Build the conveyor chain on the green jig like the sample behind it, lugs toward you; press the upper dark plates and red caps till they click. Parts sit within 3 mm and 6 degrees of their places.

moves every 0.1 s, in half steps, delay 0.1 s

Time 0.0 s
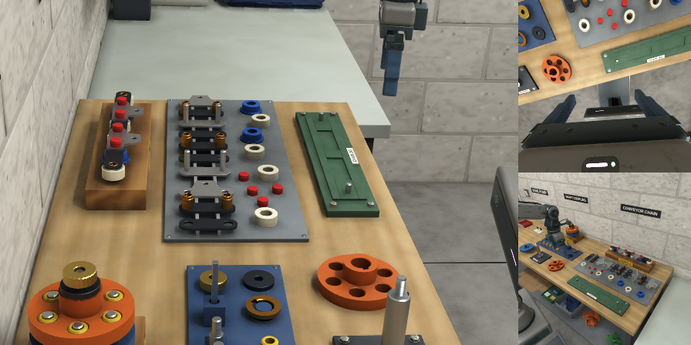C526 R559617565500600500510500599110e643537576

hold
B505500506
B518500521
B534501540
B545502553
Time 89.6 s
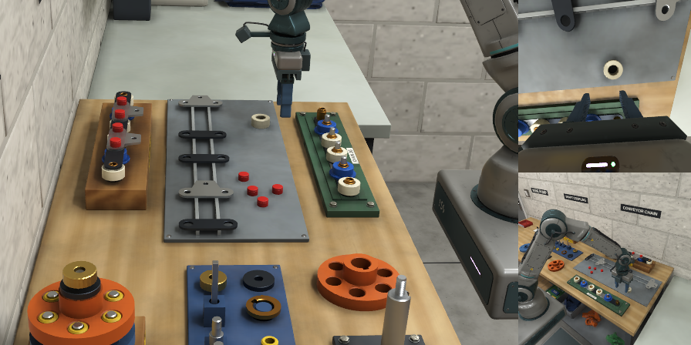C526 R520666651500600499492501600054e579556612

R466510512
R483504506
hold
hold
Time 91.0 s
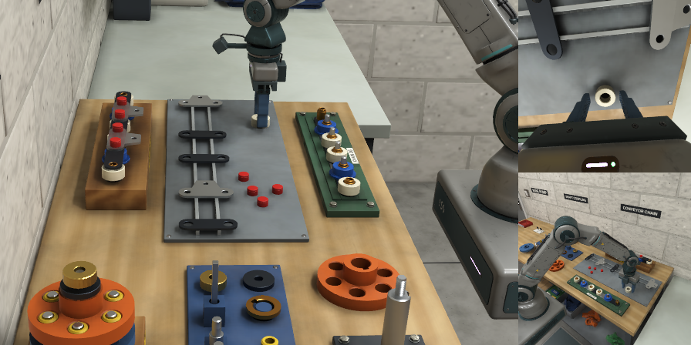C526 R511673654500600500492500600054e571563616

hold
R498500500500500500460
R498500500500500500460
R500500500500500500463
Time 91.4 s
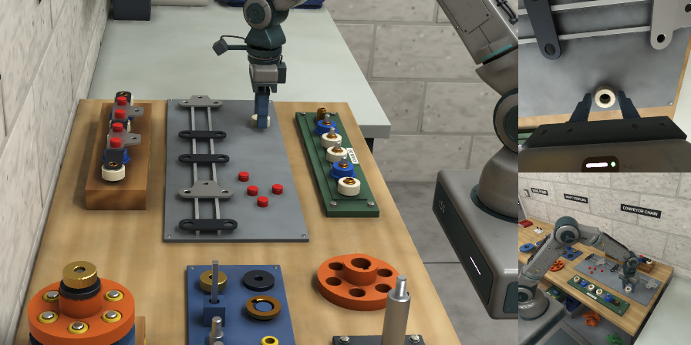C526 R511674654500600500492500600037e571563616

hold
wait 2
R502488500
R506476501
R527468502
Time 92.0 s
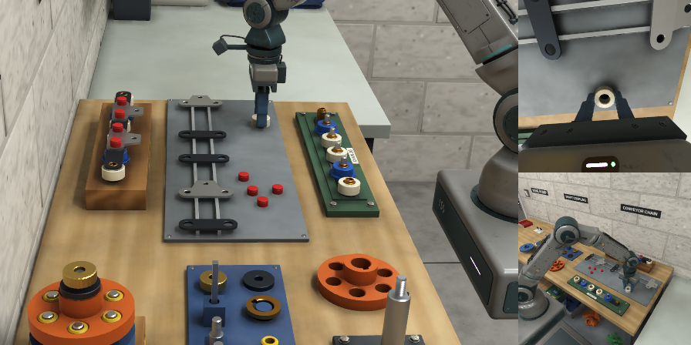C526 R511673654500600500492500600036e571563616

R551466506
R577466511
R591470511
R584476509
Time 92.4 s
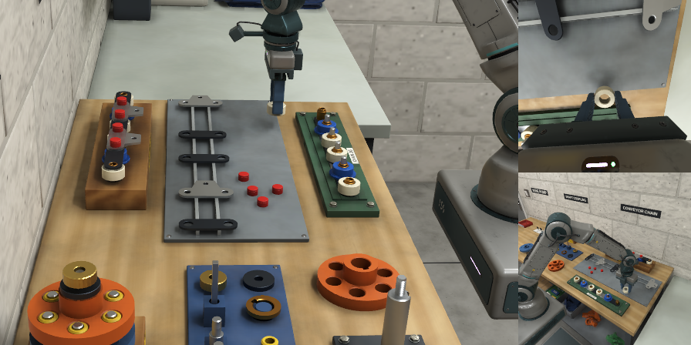C526 R522666656500600500492500600036e579556614

R567482507
R542490504
R519496502
R506498501
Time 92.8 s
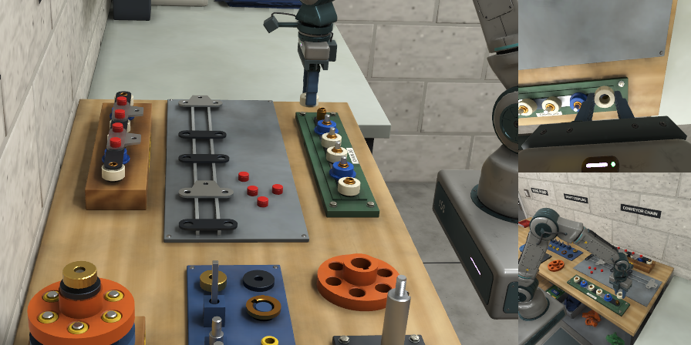C526 R536662657500600500492500600036e589551611

hold
R500500500
hold
hold
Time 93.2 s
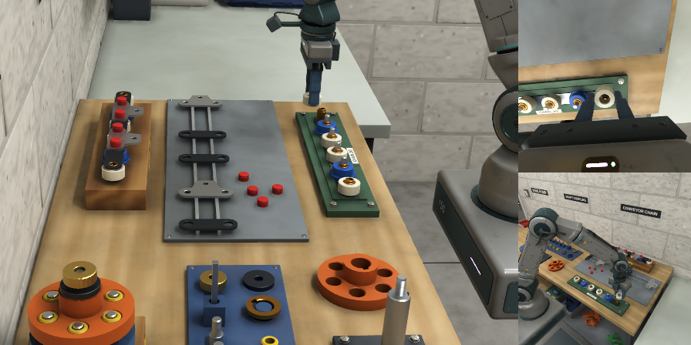C526 R537662657500600500492500600036e589550611

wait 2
R508502500
R519504502
R523504503
R523506503
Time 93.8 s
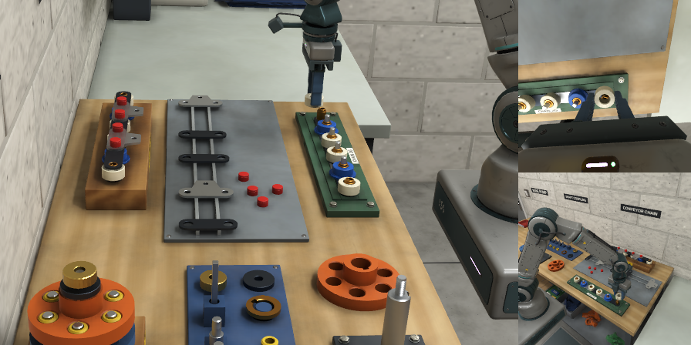C526 R539663658500600500492500600036e590550611

R516508500
R508508500
R502508501
R500512500
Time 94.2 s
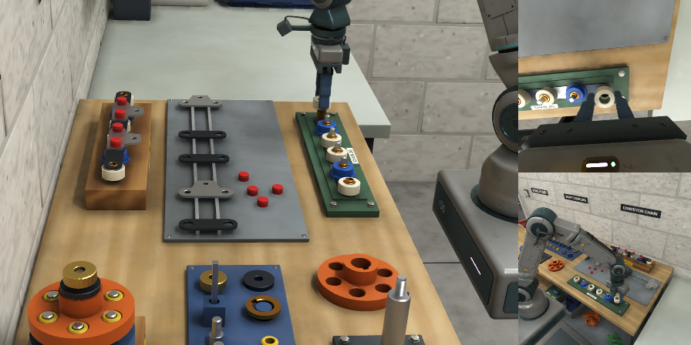C526 R542664658500600500492500600036e591550611

R500512500
R500514500
R500516500
R500520500
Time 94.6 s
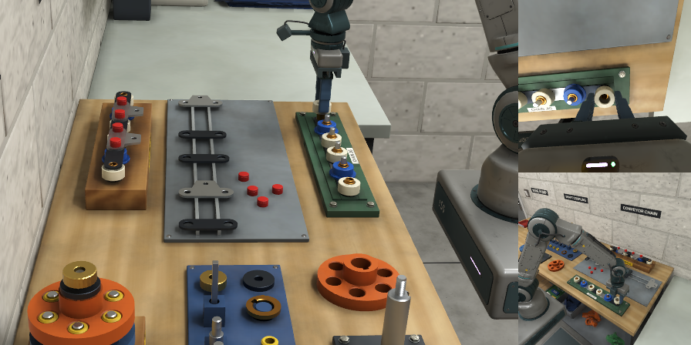C526 R542666658500600500492500600036e590551612

R500518500
R500516500
hold
hold
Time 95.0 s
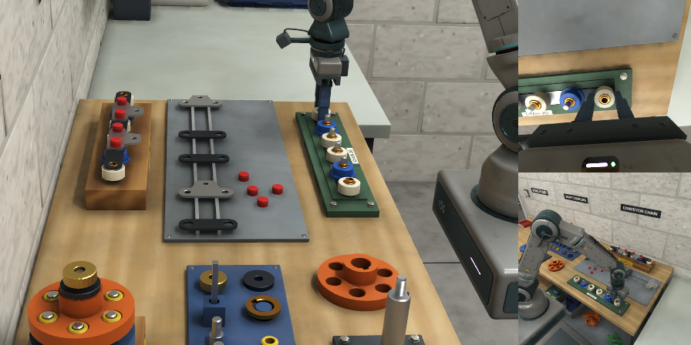C526 R542670658500600500492500600036e588552614

R500502500500500500510
hold
hold
hold
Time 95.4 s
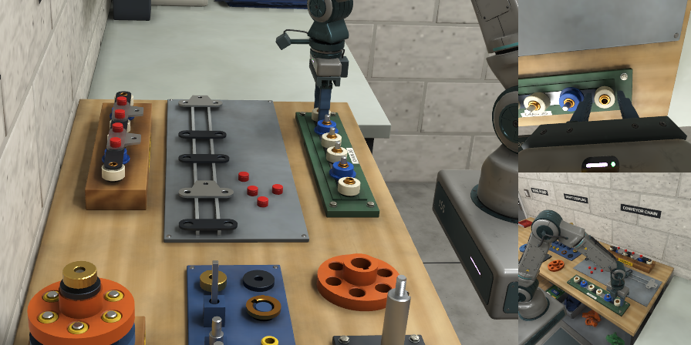C526 R542671658500600500492500600046e588552614

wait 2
R498484499
R493470496
R474466488
R450472481500500500497
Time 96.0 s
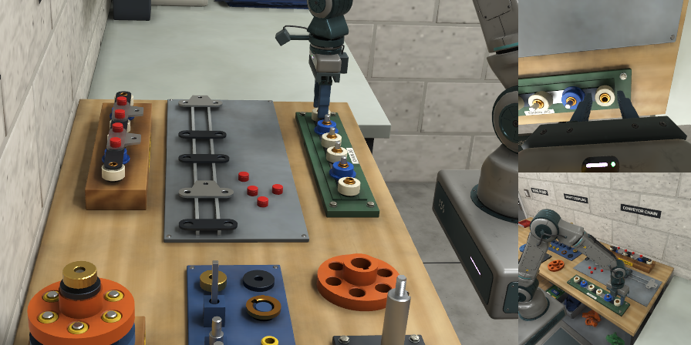C526 R542668658500600500492500600046e589551612

R423482471
R404492461
R395500457
R393506458
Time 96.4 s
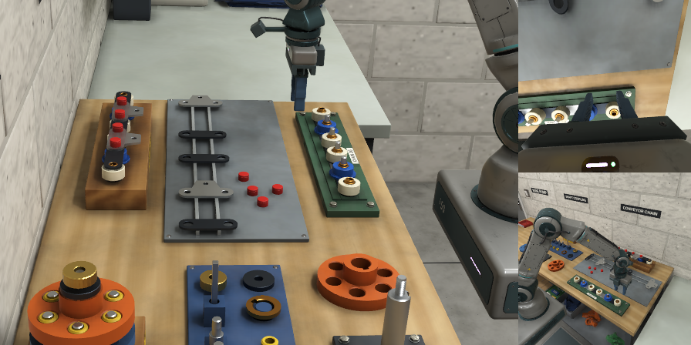C526 R527663651500600500492500600043e583553610

R396512459
R396516459
R395518457
R400518458
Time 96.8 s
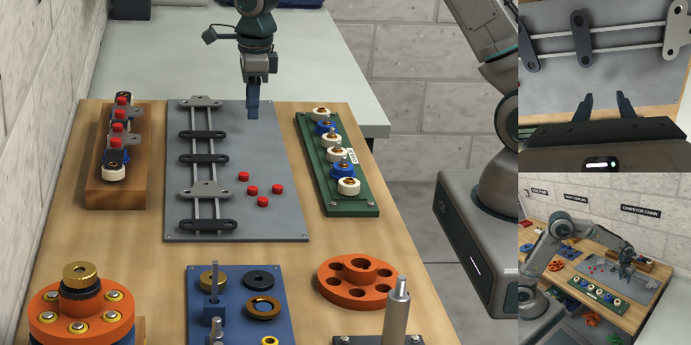C526 R504665642501600500492501600043e570560608

R416516467
R436514474
R461508485
R480504492
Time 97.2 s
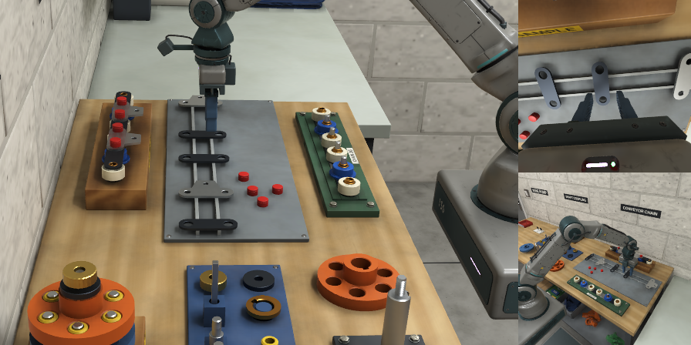C526 R486669634501600499492501600043e558570607

hold
hold
hold
hold
hold
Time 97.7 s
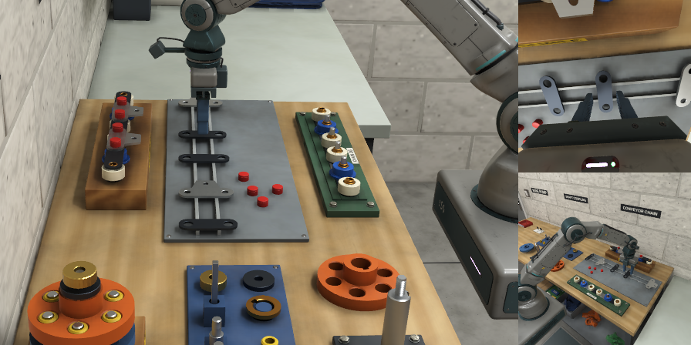C526 R483669633500600499492501600043e556571606

R500506500
R500514500
R500520500
R500518500
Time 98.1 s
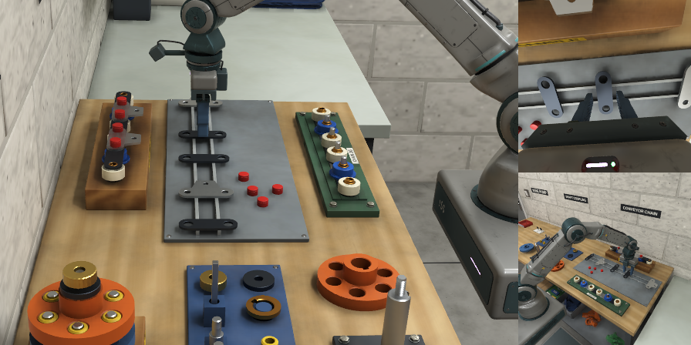C526 R483671633500600499492501600043e556572606

R502514500
R502510500
hold
hold
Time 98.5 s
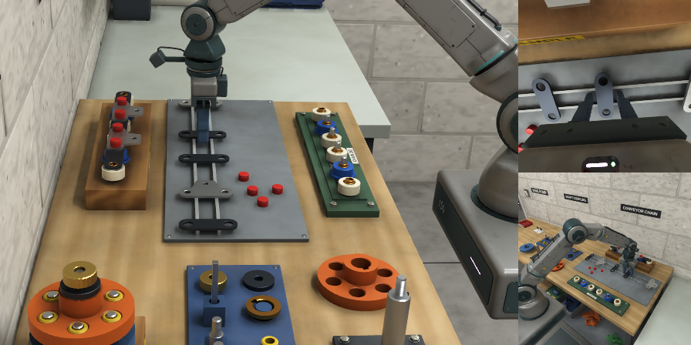C526 R483674633500600499492501600043e555573607

R500500500502500500460
R500500500502500500460
R500500500500500500471
hold
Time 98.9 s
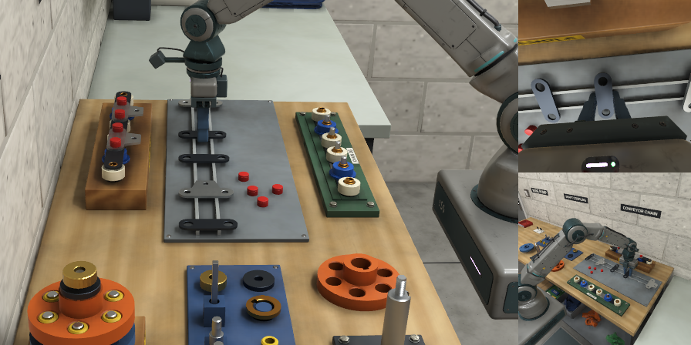C526 R483674633500600500492500600029e555573606

hold
hold
R500492500
R504484501500504500500
R520478506500516500500
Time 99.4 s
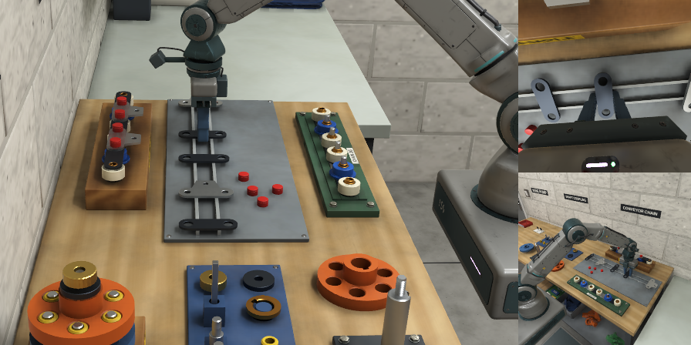C526 R483674633500600500492500600029e555573607

R540478511500532500500
R558476517500548500500
R573478522500560500500
R581478522500564500500
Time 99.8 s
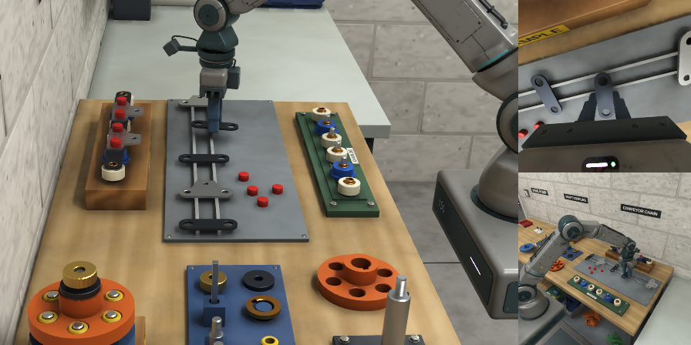C526 R491669636500600500515500599029e560567605

R582480524500566500500
R580482524500566500500e543462492
R579486522500566500500e543466492
R581486522500566500500
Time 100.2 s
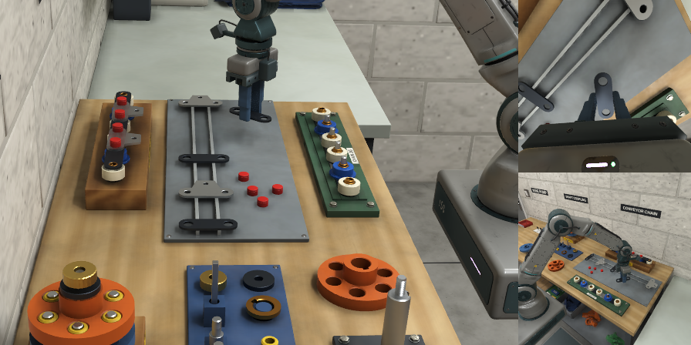C526 R508665641500600500560500580029e570557602

R581488522500566500500
R579488522500566500500
R577490523500562500500
R564492520500552498500
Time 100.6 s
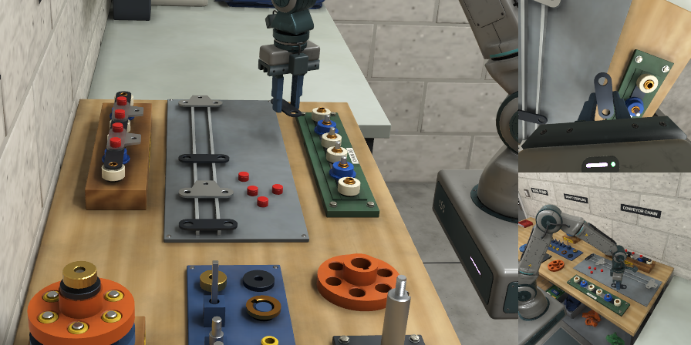C526 R526663646499600500591501541029e578551600

R549496515500542498500
R529498508500526500500
R515498505500512500500
hold
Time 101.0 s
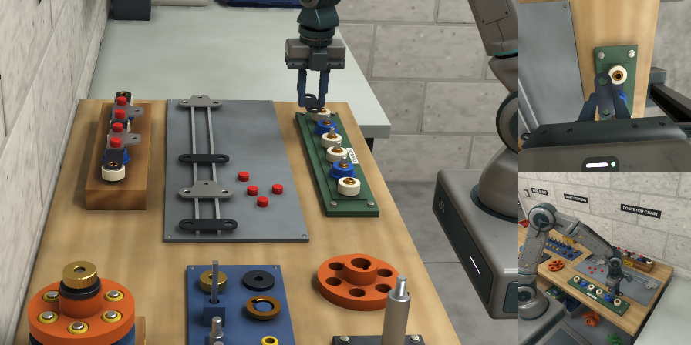C526 R536662649500600500599500511029e583549598

hold
hold
hold
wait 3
R510502500
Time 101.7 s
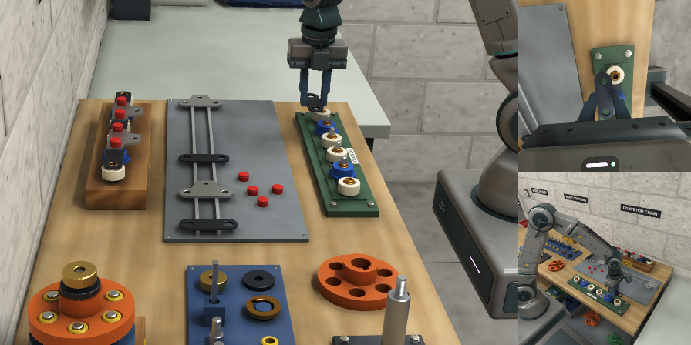C526 R537662650500600499600500509029e583549598

R520504499
R527504500
R525504500
R517506502
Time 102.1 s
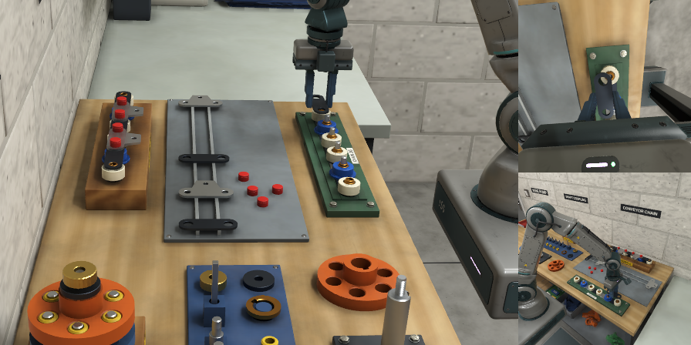C526 R541662650500600500600500509029e584548598

R509508502
R504512499
R502516500
R500516500
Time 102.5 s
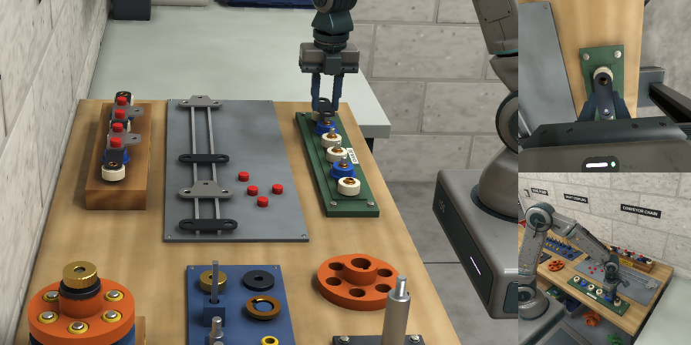C526 R543664650500600500600500510029e585548599

R498516500
R500512500
R500510500
R500506500
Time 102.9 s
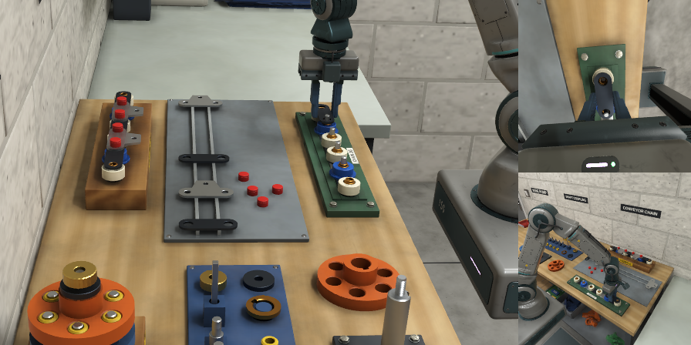C526 R543668650500600500600500509029e583549600

hold
hold
R500504500500500500510
R500504500500500500509
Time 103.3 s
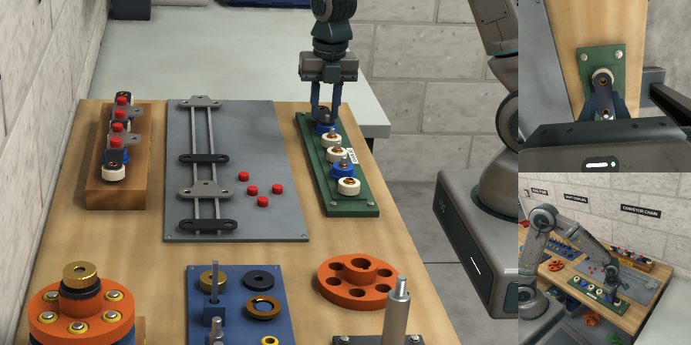C526 R543668650500600499600500509030e583549601

hold
hold
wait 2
R500490500
R500482500500502500500
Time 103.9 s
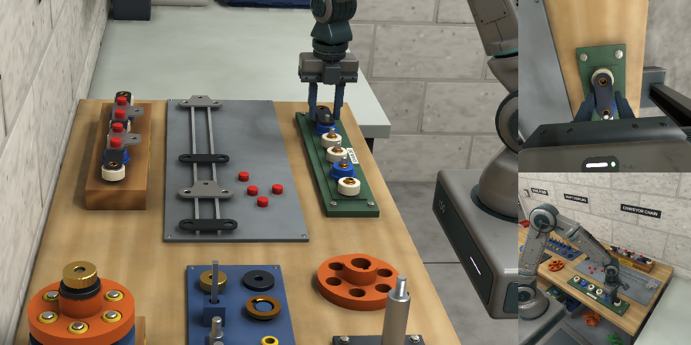C526 R543669650500600499600500509038e582549601

R500482500
R500486500
hold
hold
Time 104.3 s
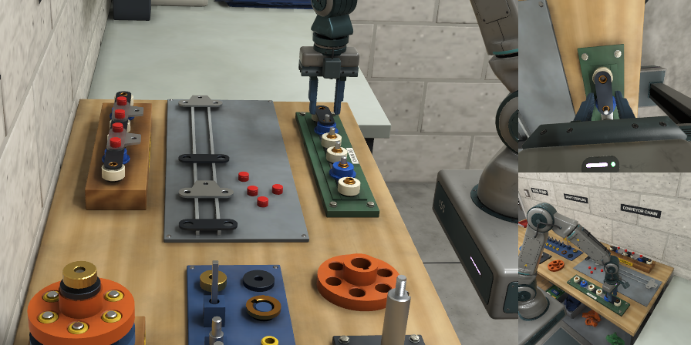C526 R543665650500600499600500509038e584548599

R500500500500500500462
hold
hold
hold
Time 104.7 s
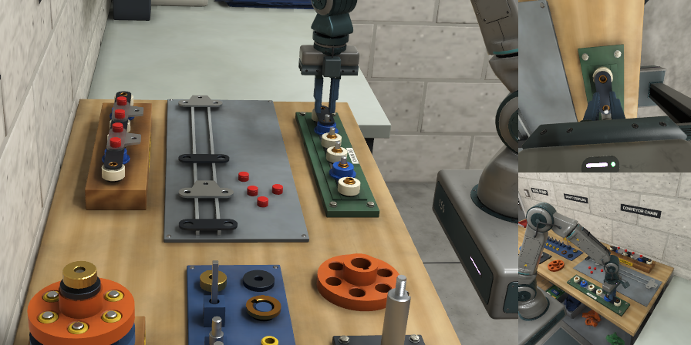C526 R543665650500600499600500509002e584548599

hold
R500506500
R500512500
hold
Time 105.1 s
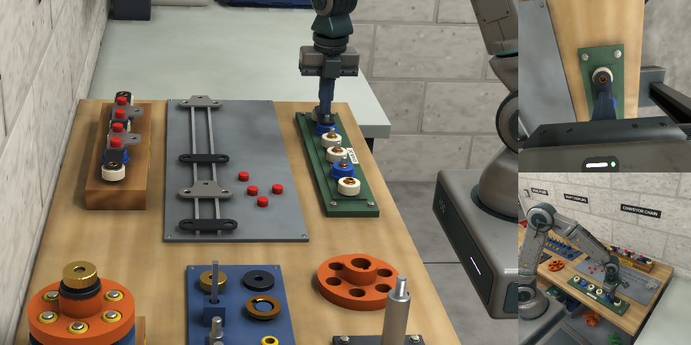C526 R543666650500600499600500509000e584548599

hold
R500502500
hold
R500506500
R500514500
R500520500
R500526500
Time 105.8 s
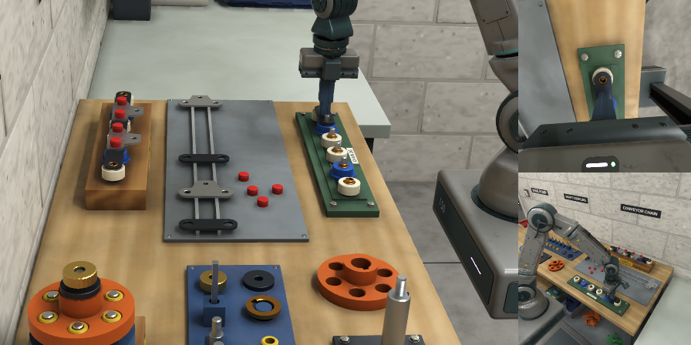C526 R543666650500600500600500509000e583549600

R500530500
R500530500
R500530500
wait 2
R498512500
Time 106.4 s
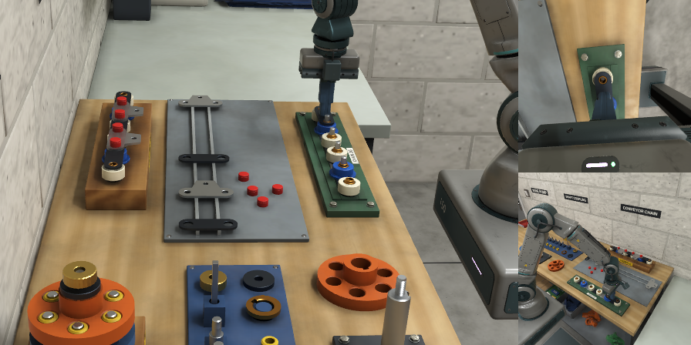C526 R543667650499600500600501509000e583549600

R495494497500496500500
R478472485502484500500
R460454468502468500540
R435458452500452500540
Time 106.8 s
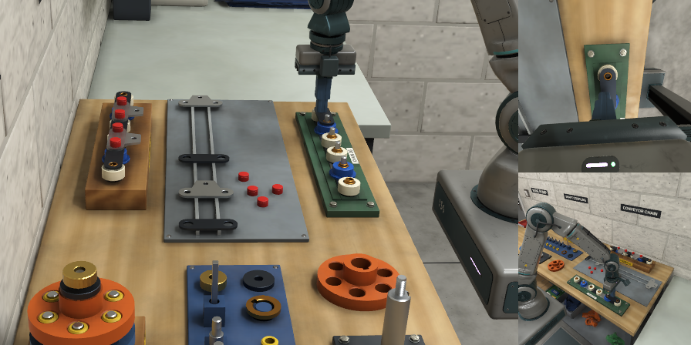C526 R540663648500600500599500517000e584548598

R421474443500440500536
R413490438500434500500
R413502436500432500500
R413512436500434500500
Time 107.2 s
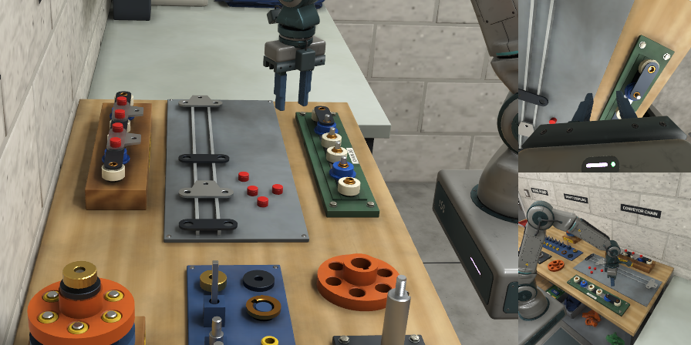C526 R523658635500600500581500558043e582548594

R413520436500434500500
R413526436498432500500
R413528436500432500500
R415528438500434500500
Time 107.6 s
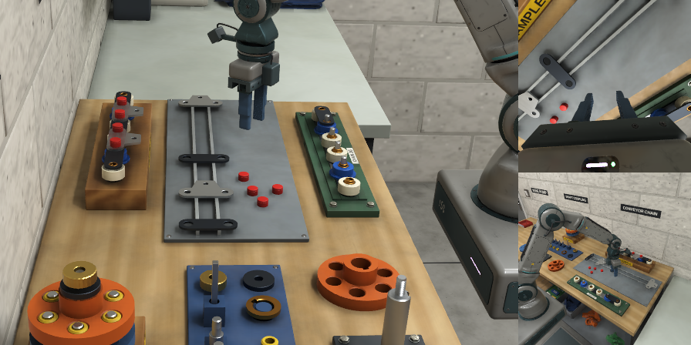C526 R505663621500600500542500591043e573553594

R418528439500438500500
R430526449500448500500
R448522461500460500500
R468512477500474502500
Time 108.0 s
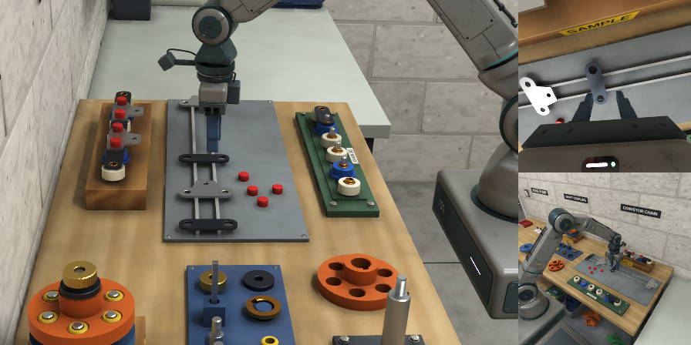C526 R489668609501600500500500600043e561561593

R485506489499488502500
R495502497498496500500
hold
hold
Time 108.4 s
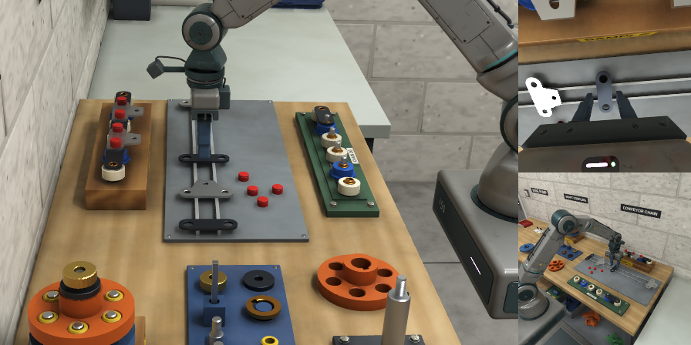C526 R485669606500600500491500600043e558564594

hold
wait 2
R502508500
R502514500
R502520500
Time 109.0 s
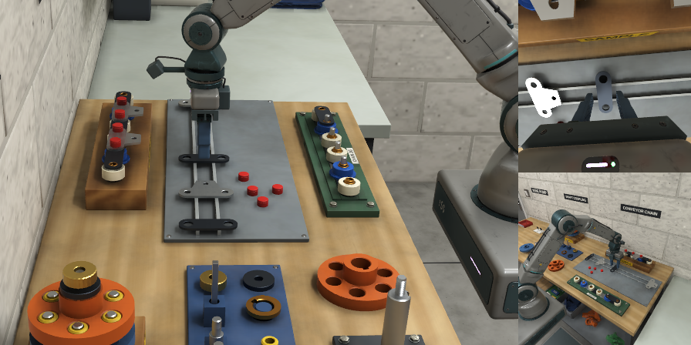C526 R485670606500600499492501600043e558564594

R502518500
R502514500
R500508500
R500504500
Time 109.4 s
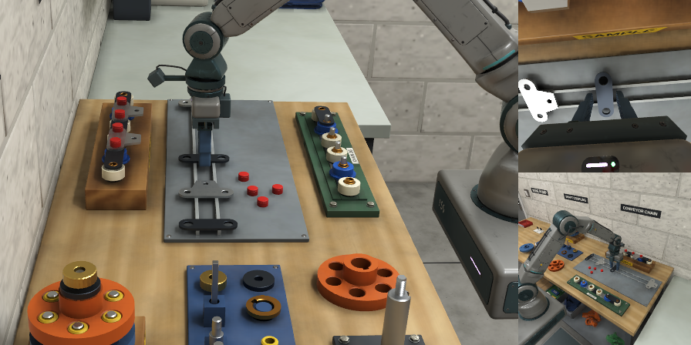C526 R486674606500600499492501600043e557566594

hold
R500500500500500500460
R500500500500500500460
R500502500500500500463
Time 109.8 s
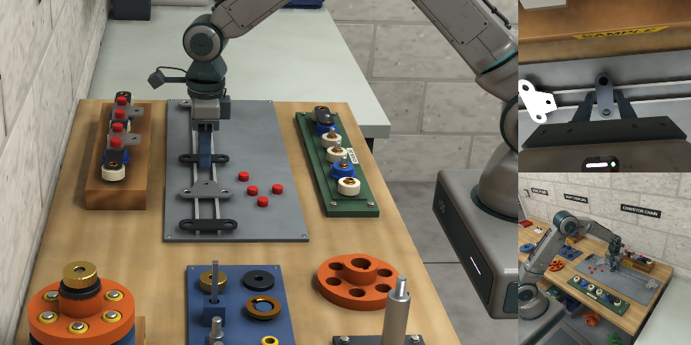C526 R486674606500600500492500600037e557566594

hold
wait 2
R502494501500502500500
R505486503500506500500
R519478504500518500500
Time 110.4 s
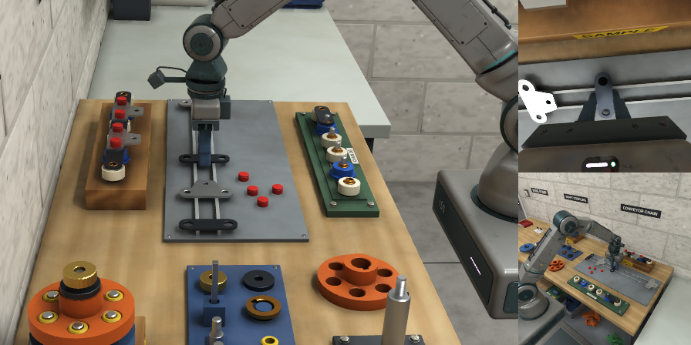C526 R486674606500600500492500600029e557566594

R539476507500530500500
R558476511500546500500
R574478515500560500500
R580480516500566500500
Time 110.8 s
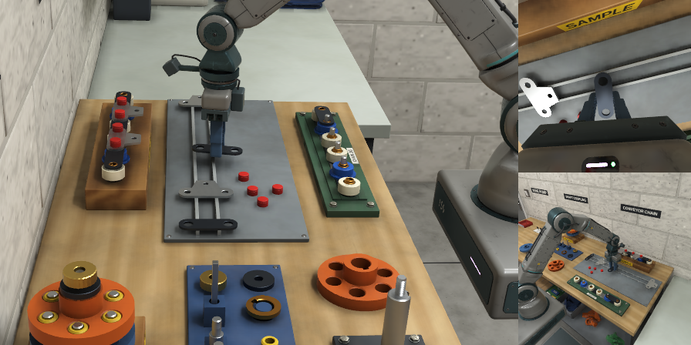C526 R494669608500600500514500599029e563560592

R582482515500568500500
R581482514500568500500
R582484515500566500500
R582486515500566500500
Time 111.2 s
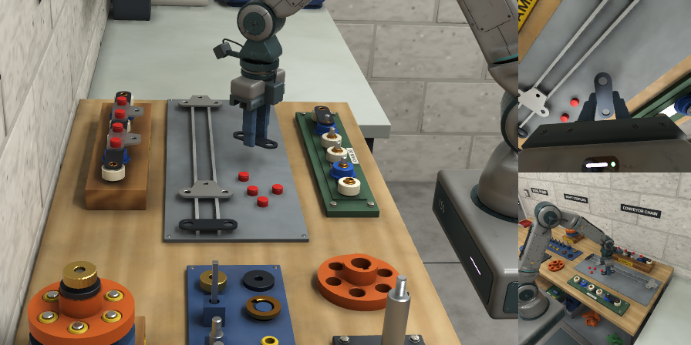C526 R511665612500600500561500579029e574551588

R580488516500566498500
R580488516500566498500
R576490515500564500500
R565492513500554500500
